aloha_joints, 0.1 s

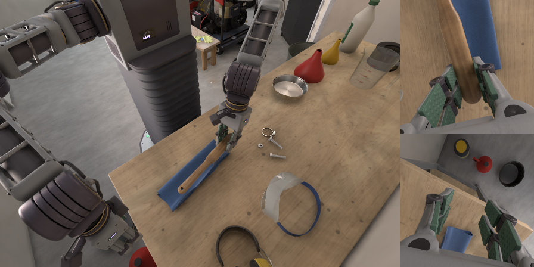R joints 107 55 -115 72 -78 82 -87, 659 -460 117, 0 0 -100, -98 -21 0, 55. L joints 100 14 -108 79 -73 65 -18, 611 -71 83, 4 -20 -98, -98 -19 0, 29. Torso joints 371. Camera 861 -346 626, -49 34 -80, 62 78 -5
[1.750, 0.237, -1.888, 1.379, -1.283, 1.135, -0.315, 0.26, 1.862, 0.962, -2.001, 1.265, -1.356, 1.435, -1.525, 0.49, 0.371]

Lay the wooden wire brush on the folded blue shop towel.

[1.718, 0.187, -1.897, 1.384, -1.309, 1.097, -0.301, 0.00, 1.862, 0.962, -2.001, 1.265, -1.356, 1.436, -1.525, 0.49, 0.371]
